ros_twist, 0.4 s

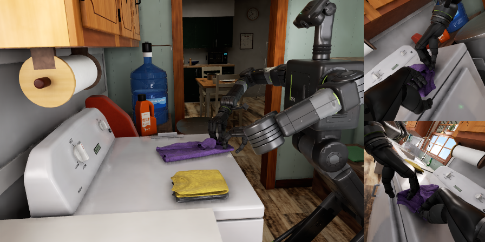R 361 -155 925, 11 36 -93, 62 70 35, 0, tips 14 45 124, 22 50 126, 2 49 126, -13 47 122, -28 49 110. L 320 -76 910, 30 -19 -93, -83 43 -36, 38, tips 15 -20 124, 21 -73 126, 4 -74 125, -13 -74 122, -27 -76 109. Base. Camera 593 1048 1353, -4 -96 -26, -100 5 -2

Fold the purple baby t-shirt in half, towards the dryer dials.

right_twist: {linear: {x: 0.000, y: 0.000, z: 0.000}, angular: {x: 0.00, y: 0.00, z: 0.00}}
right_gripper: {position: 0.000}
right_thumb: {thumb_x: 0.000, thumb_y: 0.000, thumb_z: 0.000}
right_index: {index_x: 0.000, index_y: 0.000, index_z: 0.000}
right_middle: {middle_x: 0.000, middle_y: 0.000, middle_z: 0.000}
right_ring: {ring_x: 0.000, ring_y: 0.000, ring_z: 0.000}
right_little: {little_x: 0.000, little_y: 0.000, little_z: 0.000}
left_twist: {linear: {x: 0.000, y: 0.000, z: 0.000}, angular: {x: 0.00, y: 0.00, z: 0.00}}
left_gripper: {position: 0.023}
left_thumb: {thumb_x: 0.000, thumb_y: -0.012, thumb_z: 0.000}
left_index: {index_x: 0.000, index_y: 0.019, index_z: 0.000}
left_middle: {middle_x: 0.000, middle_y: 0.015, middle_z: 0.000}
left_ring: {ring_x: 0.000, ring_y: 0.017, ring_z: 0.000}
left_little: {little_x: 0.000, little_y: 0.017, little_z: 0.000}
cmd_vel: {linear: {x: 0.000, y: 0.000}, angular: {z: 0.000}}
